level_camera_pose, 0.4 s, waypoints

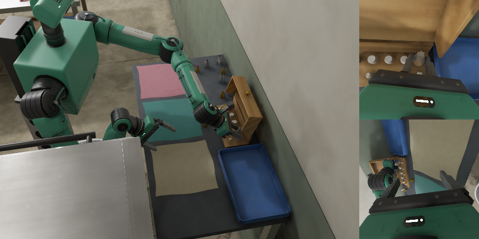R -70 1133 890, 71 69 12, -65 71 -25, 110. L 251 1211 984, 75 66 4, 4 2 -100, 31. Base. Camera 2126, 0 75 66, 100 0 0
R483783472571569512435571475110 L563803496575566504504502400031 B500500500

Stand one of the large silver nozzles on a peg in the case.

R482783472 L565803496575566504503502400028
